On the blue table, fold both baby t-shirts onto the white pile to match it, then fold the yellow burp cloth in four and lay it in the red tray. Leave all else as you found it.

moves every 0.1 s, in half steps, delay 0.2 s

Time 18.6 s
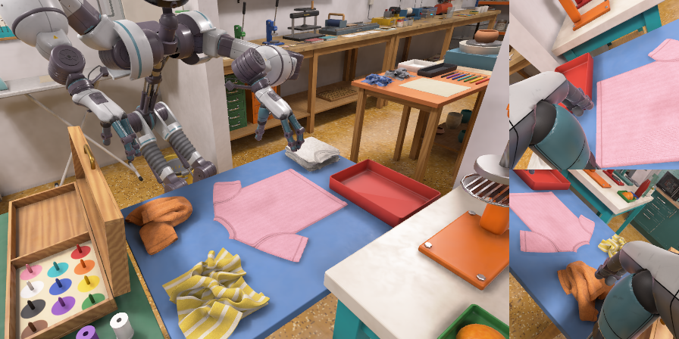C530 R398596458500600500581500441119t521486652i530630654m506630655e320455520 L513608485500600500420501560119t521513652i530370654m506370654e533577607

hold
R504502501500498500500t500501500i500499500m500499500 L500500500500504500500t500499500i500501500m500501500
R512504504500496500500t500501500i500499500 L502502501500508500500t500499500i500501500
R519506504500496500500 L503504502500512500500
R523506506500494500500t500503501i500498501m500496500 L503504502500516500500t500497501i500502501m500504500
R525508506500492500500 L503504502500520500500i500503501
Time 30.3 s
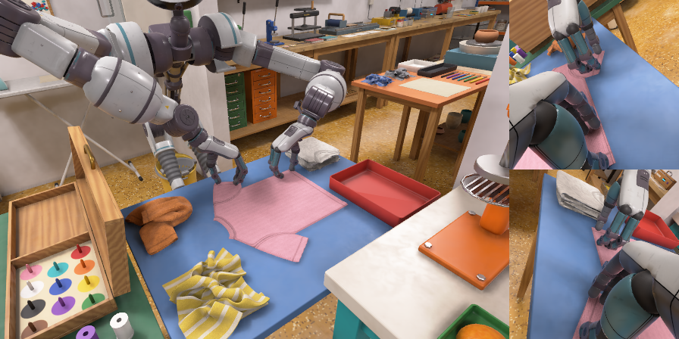C530 R471638473500600500600500507038t522529653i530588655m506587654e363510441 L521637488500600500583500556038t521472653i530413655m506413654e578590606

R500506500
Lt501499500
Ri501500500 Lm500499500
hold
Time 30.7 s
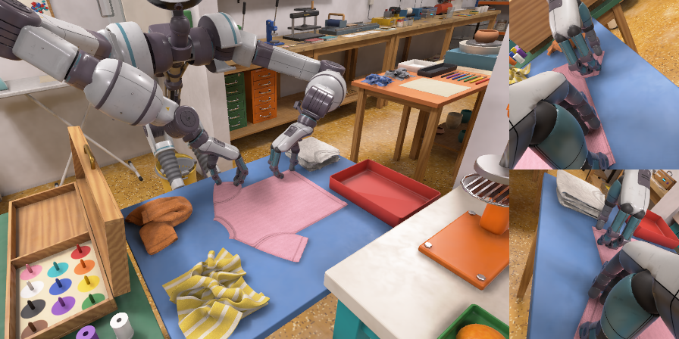C530 R471638473500600500600500507038t521528653i529587655m506587654e363511440 L521637488500600500583500556038t521472653i530413655m506413655e578590606

Li501499500
hold
Lm500499501
Rm499501500 Lt500499499i500499500
Rt500502500i500499500m499500500
Rt500508499i500495499m500498500 Lt501491498i499505499m500502499
R500506500t501514497i499491498m500495499 Lt501484497i499510498m500505499
Rt501517496i499489497m501494498 L502506501t502476494i499516496m500508498
R500506497t502520494i500487497m500492498 Lt503472491i500518495m500510497
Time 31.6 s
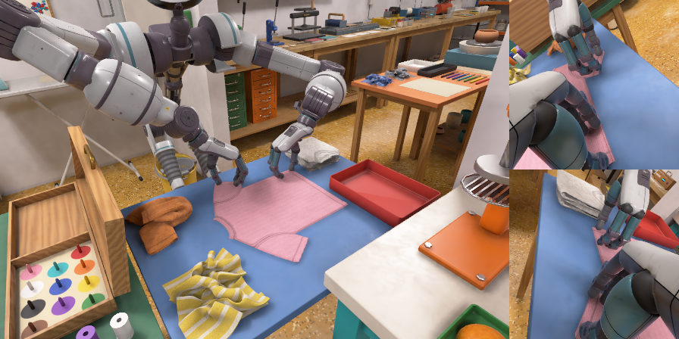C530 R471638474500600500600500507035t522531653i530586655m505587654e363511440 L521637488500600499583500556035t522469652i530413654m506414654e578590606

Rt501513497 L502504501t502481494
R500504500t500505499i500496500 L501504498t500493499i500506499m500504500
Rt499497502i500501501m500499501 L501504498t500500501i500503500m500501501
R500504500t499494502i500502501 Lt499504502i500502501m500500502
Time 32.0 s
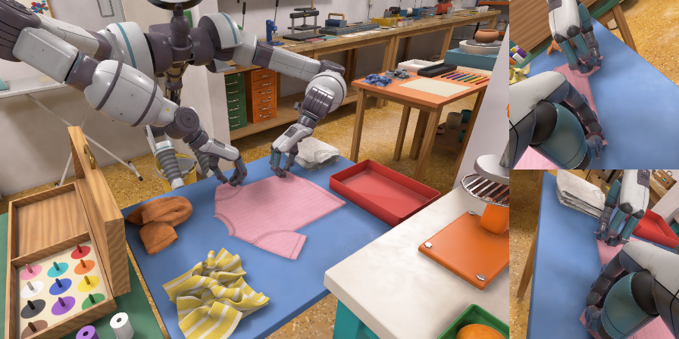C530 R471639473500600500600500507004t523551648i530572651m506579652e363512440 L521638488500600500583500556002t523447648i530426651m506424651e578591606

R498506499t499493502i500503501 L500506500t499505503i500501501
Rt499494502i500503502m500500501 Lt499506503i500499501
Rt499495502i500504502 Lt499505502m500499501
Rt500495502 Lt500505501i500498501
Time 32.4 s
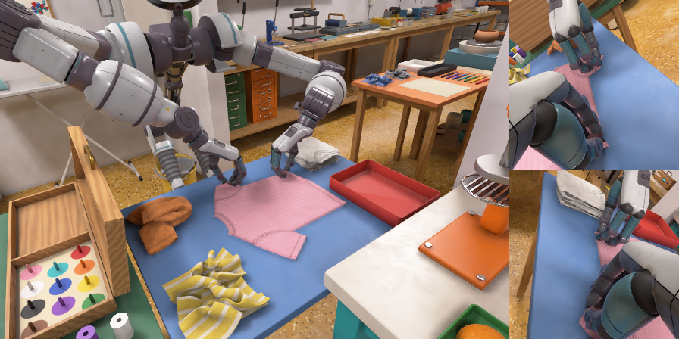C530 R472639473501600500600500507008t522547650i530572652m506578653e363512440 L521638488500600500583500556004t522450650i530427653m506425652e578591606

Rt500494502i500505502m500501501 Lt500508501i500495501m500497501
Rt500493502i500507502m500503501 Lt500511502i500493502m500495502
Rt500492501i500507501 L500506500t499511502i500492502m500494502
Rt500492501i500507501m500503501 Lt499510502i500493502
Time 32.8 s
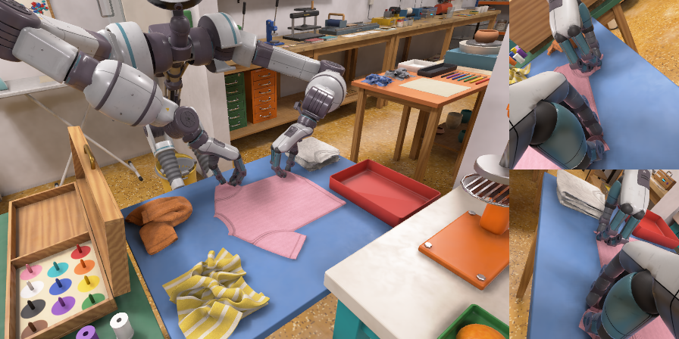C530 R471639473501600500600499507012t522543652i530574653m506578654e363512440 L521638488500600500583500556008t522454651i530427653m506425653e578591606

R501508498t500493501i500507501 Lt500508501i500494501m500495501
R501506498t500493501i501506501m500502501 Lt500506501i500494501
Ri501506501m500502501 L503508500t500505501m500496501
Rt500500501i500502500m500501500 Lt500498500i500501500m500499500
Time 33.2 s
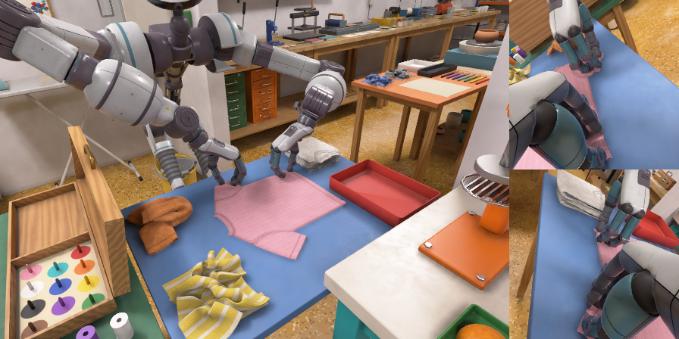C530 R471639474500600500600500507022t521537653i529579654m506580654e363512440 L521637488500600500583500556023t521464653i530421654m506420654e578591606

Rt501509498i500496499m500498499 L501506498t501488497i500507498m500503499
Rt502519495i499489497m500494498 Lt502479494i500514496m500507498
Rt503528491i500483495m500491497 Lt503474492i500516495m500509498
R500504500t503527489i500483494m500491496 L500504500t503476490i500516494m500509497
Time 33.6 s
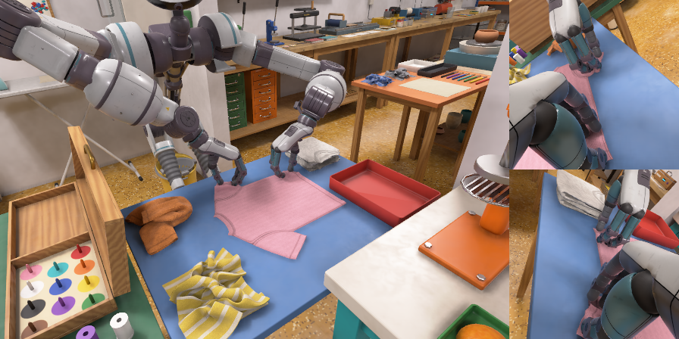C530 R471638473500600500600500507024t521535653i530581654m506580654e363511440 L521637488500600500583500556023t521463653i530421654m506419654e578591606

Rt502520492i500487496m500492498 L500504500t502481492i500514495m500507498
R497504500t502515494i499488496m500495499 Lt502484494i499513496
Rt502511496i499490497 L500504500t502488496i499511497m500503500
R500506500t501507498i499491498m500498500 L500506500t501491498i499509498m500501501
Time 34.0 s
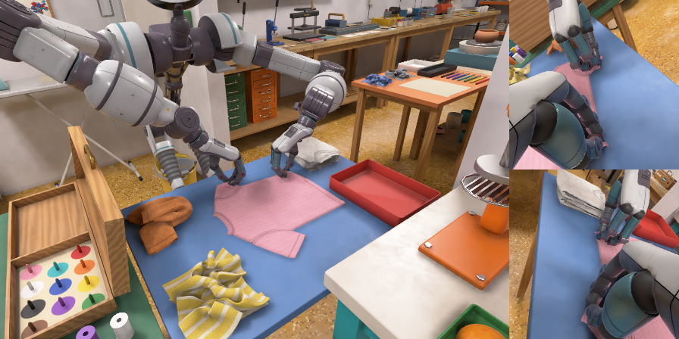C530 R472639473500600500600500507000t522555648i530571652m506572651e363512440 L521638488500600500583500556000t522448649i530429652m506428651e578591606

Rt501501500i500495499m500499501 Lt501496500i500506499m500500501
Rt501498502i500497500m500500501 Lt500499500i500504499m500499501
Rt501497502i500499500 Lt500500501i500503500
Rt500497502m500501501 Lt500501501i500502500
Rt500495502i500502501m500502501 L502506501t500504501i500499500m500498501
Rt499492503i500502502m500501502 Lt500505502i500498501m500497502
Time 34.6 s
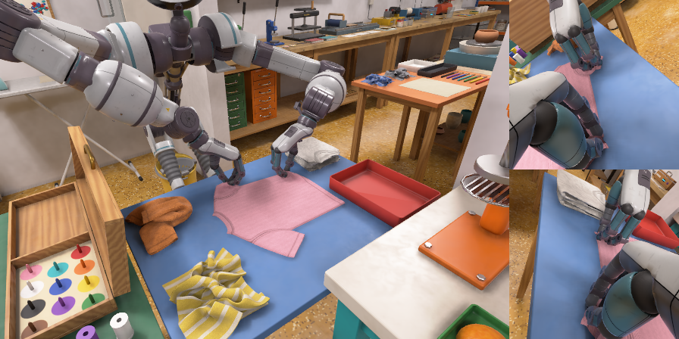C530 R472639474501600500600499507000t522552650i530570653m506571653e363512440 L521638488500600500583500556000t522450651i530430653m506429653e578591606

Rt500497501i500503501m500501501 Lt501500500i500501500m500499501
Rt500503500i500499500m500499500 Lt501495499i500504499m500501500
R500508497t501506498i500498499m500498499 Lt501492497i500506498m500502499
Rt501510497i500495498m500496499 Lt502486496i500509497m500504499
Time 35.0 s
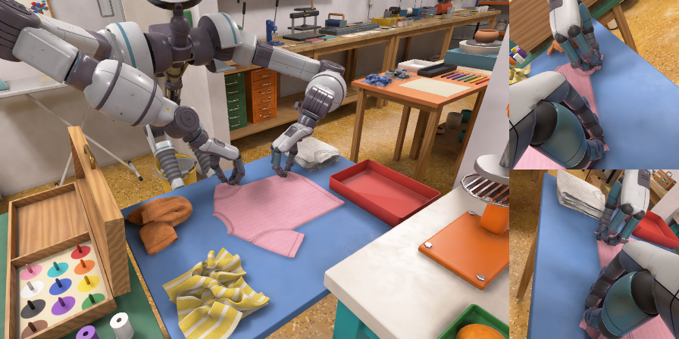C530 R472639474501600500600499507002t521549652i529571653m506572654e363512440 L521637488500600500583500556003t521452652i530430654m506427653e578591606

R500506497t502514495i500491497m501494498 Lt502481493i499513495m501506498
Rt503522491i500486495m501492497 Lt504474488i499518492m501508497
R498506499t504527487i499482492m501491496 Lt504471486i499521491m501508496
Rt504527487i499481492m500491496
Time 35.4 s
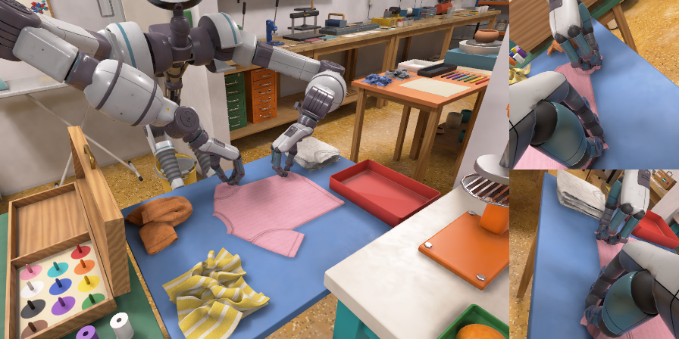C530 R472639473500600500600500507000t522553651i530570653m506569653e363512440 L521638488500600500583500556000t522449651i530430654m506430653e578591606

Lm500507497
hold
Rt504526487i500481492m501491496 L501506498i500522491
R500508497 Lt504471486
Rm501490496 Lm500507497
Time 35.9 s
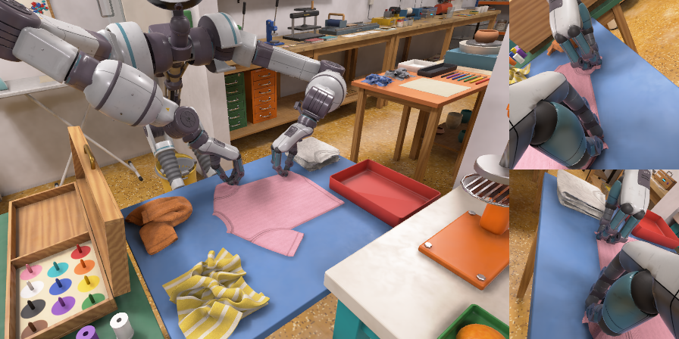C530 R471639474501600500600499507000t521556650i529568653m505568653e363512440 L521638488500600500583500556000t521449651i529430654m506432652e578591606

hold
Lt504472487
hold
Lt505472487
Rt504526487
Lt505472487
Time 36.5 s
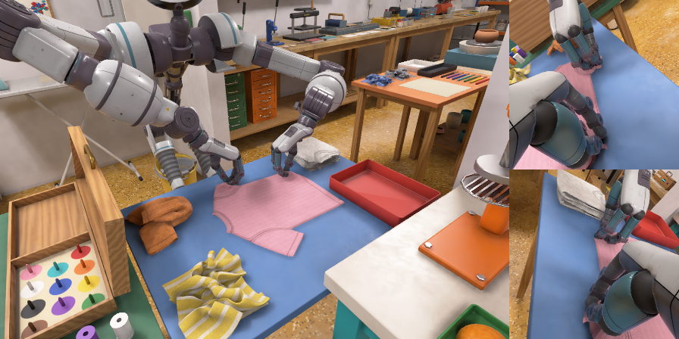C530 R472639474501600500600499507000t521556650i529568653m506568653e363512440 L521638488500600500583500556000t521447651i535433654m506432652e578591606

Lm501508497
hold
Lt505471486i494520491
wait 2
Li500522490
Li501523490
Lt508471487
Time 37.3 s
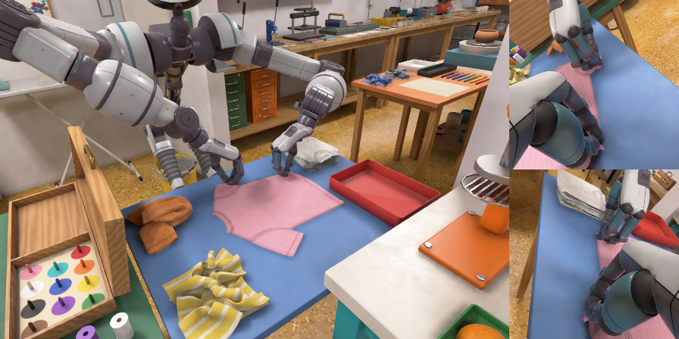C530 R472639474501600500600499507000t521556650i529568653m506568653e363512440 L521637488500600500583500556000t517446651i528431654m505432653e578591606

L500506500
Lt507471486m501510495
hold
Lt507471486
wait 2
R500498497e503496502 L502502501
R501486496502496501500e498482506 L503496500
R503474492502494501500e504466512 L502488497
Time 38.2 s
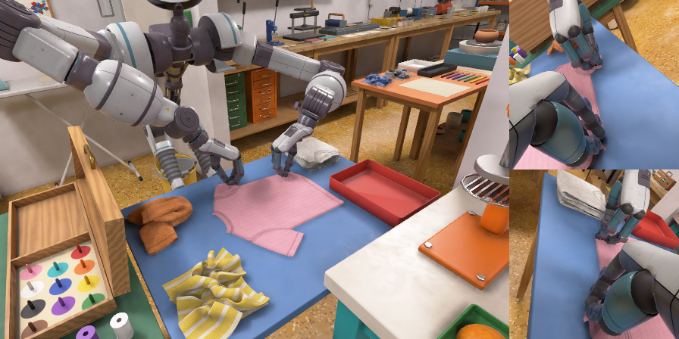C530 R472639474501600500600499507000t521556650i529568653m506568653e363512440 L521637488500600499583500556000t519446651i532433654m506431653e578591606

R506464492499492502500e513448519 L502482497
R507460490499492502500e528434527 L503480495
R509462487500490503500e540420533 L505482496
R510468485502490501500e546422535 L505484493502500501500
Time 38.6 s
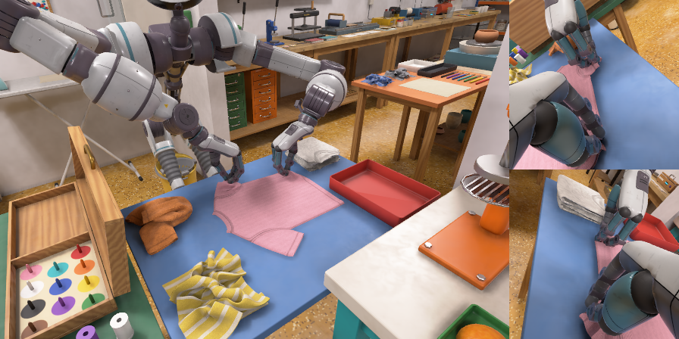C530 R472634472500600500599500511000t521556650i529568653m506568654e364505443 L521635487500600500583500556000t519446651i532433654m506431654e578590606

R509476484502492501500e536444528 L505488493503500502500
R509480484502494501500e505480511 L505490493503500502500
R512480484502494501500e466532486 L504490491504500501500
R517476480502490501500e435574467 L505488486508500503500
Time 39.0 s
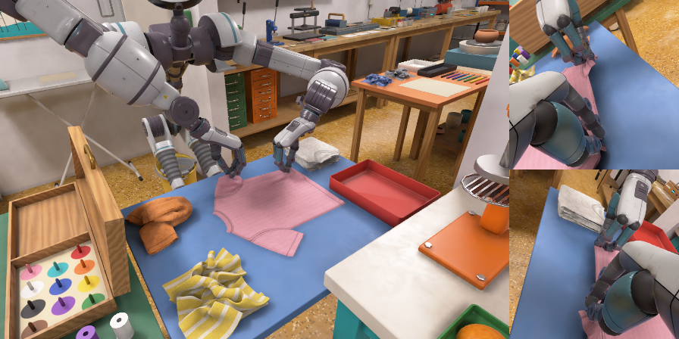C530 R474627469499600500598500518000t521557650i529568653m506568654e371491449 L522632486499600501583500556000t519446651i532433654m506431654e579589604

R517474473502488501500e438584466 L506488485508500506500
R520474465503488500500e455572473 L510490485507500505500
R524478466503488500500 L512490486507500505500
R525482468504490501500 L512492486507500505500
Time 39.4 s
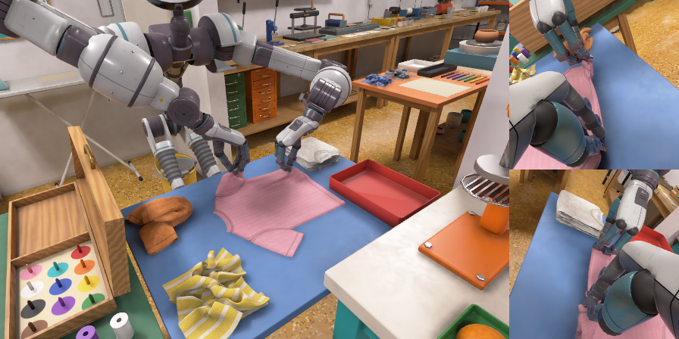C530 R477622464498600501597501524000t521557650i529568653m506568654e362502444 L523630484497600505583500556000t519446651i532433654m506431654e579588600

R522488469503492502500 L509496487507500505500
R520490468502492501500 L509496487505500503500
R517492475501494498500 L505498489503500502500
hold
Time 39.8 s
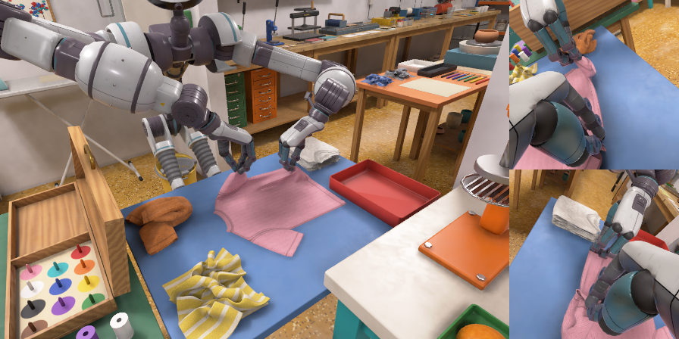C530 R482618457497600503595502531000t521557650i529568653m506568653e359513441 L526628482493599510583500556000t519446651i532433654m506431654e578588596

L500500500
hold
hold
hold
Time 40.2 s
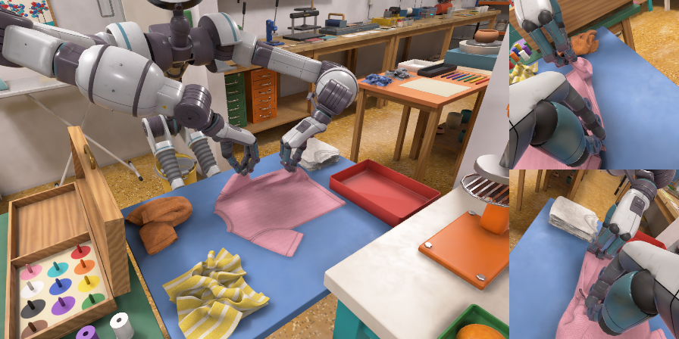C530 R484617454498600503594501534000t521557650i529568653m506568653e359516439 L526627480492599512583500556000t519446651i532433654m506431654e578588594

hold
hold
hold
hold
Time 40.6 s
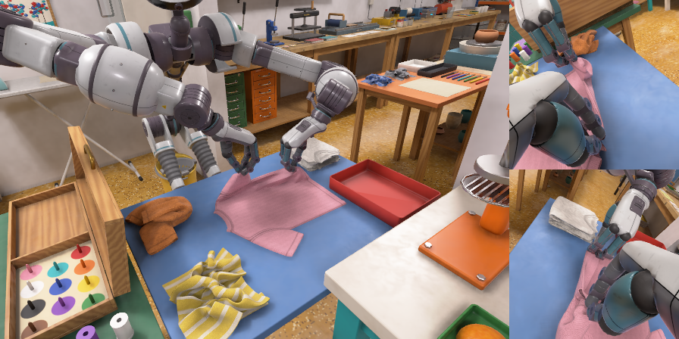C530 R484617454498600503594501534000t521557650i529568653m506568653e359516439 L526627480492599512583500556000t519446651i532433654m506431654e578588594

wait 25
R509502487500496500500 L505500493503500502500
R517502475500494500500 L508500489505502503500
R523506467502492501500 L512502484507502505500
R524508466502492501500 L510504483507502505500
R524510463503492500500 L510504483507502505500
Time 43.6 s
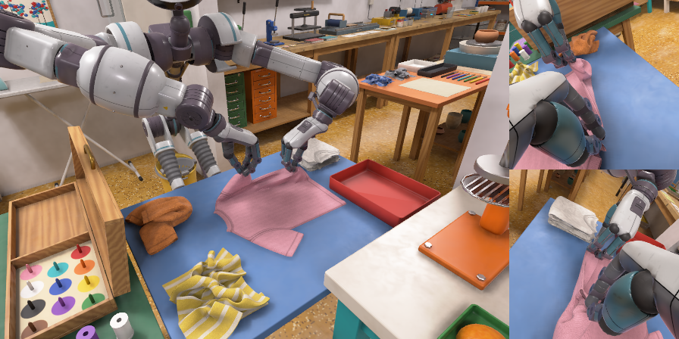C530 R485617451498600503593501536000t521557650i529568653m506568653e361518439 L527627479491599513583500555000t519446651i532433654m506431654e577588592

R524512463503492500500 L512504484507502505500
R524518463502490501500 L511506481507502505500
R525520464502490501500 L511506481508502506500
R524522466501490498500 L512508484509502504500
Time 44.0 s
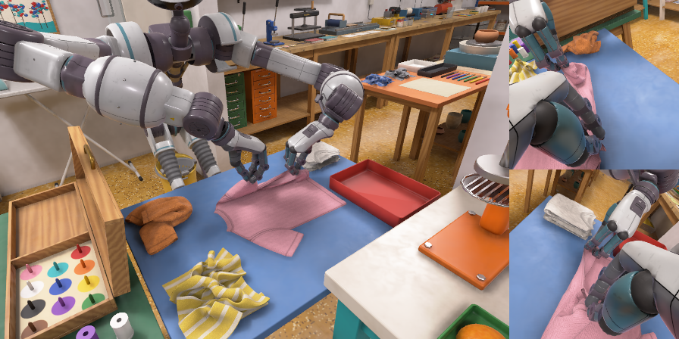C530 R490619444497600505591501541000t521557650i529568653m506568653e366525436 L529628476487597518584501554000t519446651i532433654m506431654e576589586

R522524469501492498500 L512510484509500504500
R517528473500494500500 L509512484507500505500
R516530474500494500500 L508514486507500505500
R515534479502494501500 L508514489507500505500
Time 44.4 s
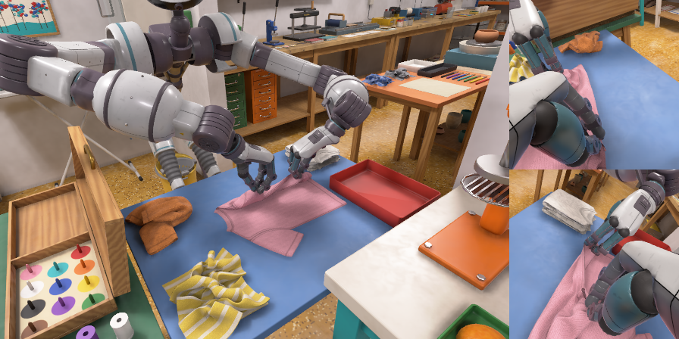C530 R494623437496600506588501547000t521557650i529568653m506568653e372532434 L531629473485596524585500553000t519446651i532433654m506431654e574590580

R514536480502496501500 L508516489507500505500e493498478
R510536483500496500500 L505516489506500502500
R509530487500496500500 L506512492504500501500
R505518493 L503506495502500501500
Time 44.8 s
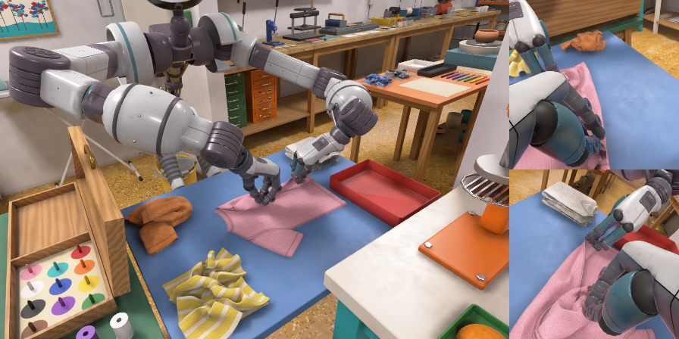C530 R498631431495600507586501552000t521557650i529568653m506568653e378539433 L533633470480594529585501553000t519446651i532433654m506431654e572591575

hold
R498500499498500499500 L500500500500500500500
hold
R499498502 L500500500502500501500
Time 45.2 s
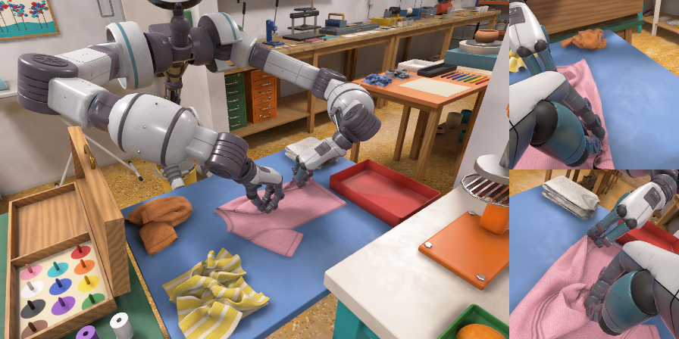C530 R499635430495600507585501553000t521557650i529568653m506568653e381542433 L534634468479593531585501553000t519446651i532433654m506431654e571591573

R497490505 L499494502505500503500
R494480508 L497486505508500506500
R490470515 L495480511513500509500
R488464521 L494480513516500512500
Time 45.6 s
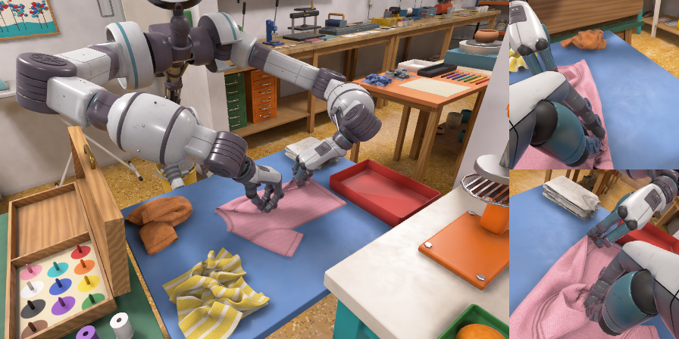C530 R499634430495600506585501553000t521557650i529568653m506568653e380541433 L534634469478592533585501553000t519446651i532433654m506431653e571591573

R485462524503500500500 L492482514518500513500
R482464526 L494484515520500514500
R480466528503500502500 L494488515521500515500
R481470531503500502500 L492490514521500515500
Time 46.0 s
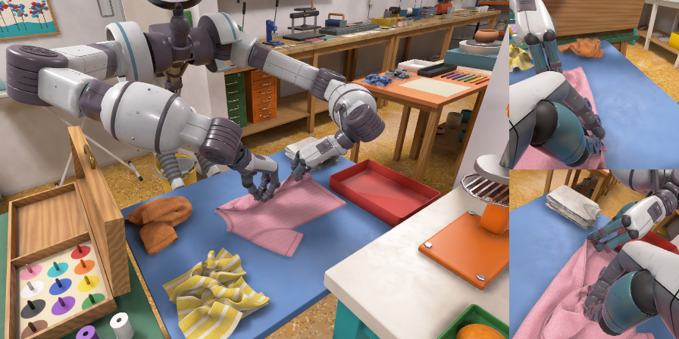C530 R496627434495600507585500553000t521557650i529568653m506568653e376537433 L532629472471586542584502554000t519446651i532433654m506431653e570591571

R481474531505500503500 L491494516522502513500
R481478531505500503500 L494496515521502512500e495502489
R483482527505500503500 L494498513516500512500
R487488522 L496498509513500509500
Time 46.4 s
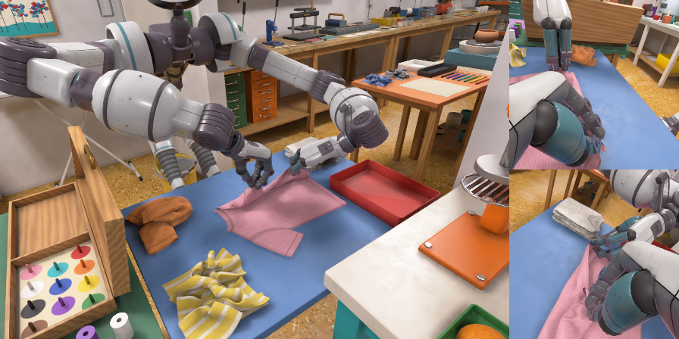C530 R492621440494599509585500553000t521557650i529568653m506568653e371532434 L530627476463575555584503554000t519446651i532433654m506431653e569592568

R492494514503500502500
L499500502503500502500
hold
R500500500
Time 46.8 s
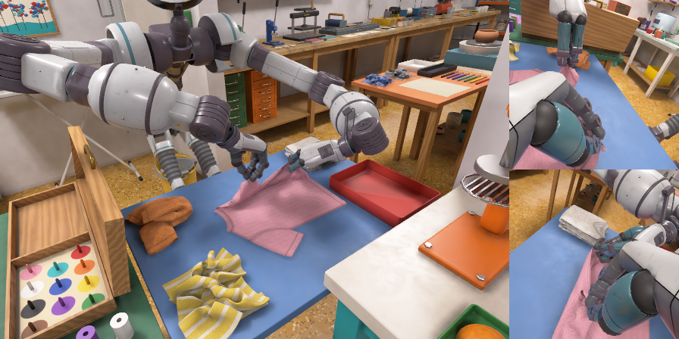C530 R489618445493599511585500553000t521557650i529568653m506568653e368530435 L529626478459567561584503554000t519446651i532433654m506431653e568593567

hold
hold
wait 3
R505504493 L502502497
R510510485498498499500 L505506493
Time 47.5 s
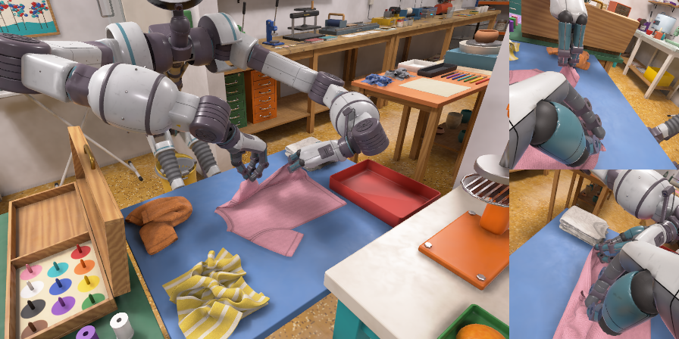C530 R489618446492599512585500553000t521557650i529568653m506568653e368531435 L529626478458567562584503554000t519446651i532433654m506431653e568593567

R515518479e518504498 L507508490
R516522477498500499500e521506498 L508510489
R517526475 L508510489
R516530477498500499500 L507512490500500497500
